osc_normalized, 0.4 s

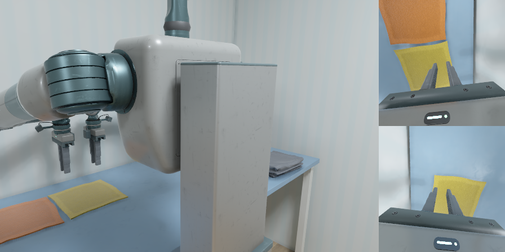R 710 -77 121, 0 0 -100, -100 1 0, 30. L 711 64 121, 0 0 -100, 100 -1 0, 29. Base. Camera -443 455 563, 69 -69 -22, -71 -71 1

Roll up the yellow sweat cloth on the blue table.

[0.131, 0.056, -0.312, -0.007, 0.093, 0.000, 0.53, 0.127, 0.048, -0.317, -0.009, 0.094, 0.015, 0.54, 0.000, 0.000, 0.000]
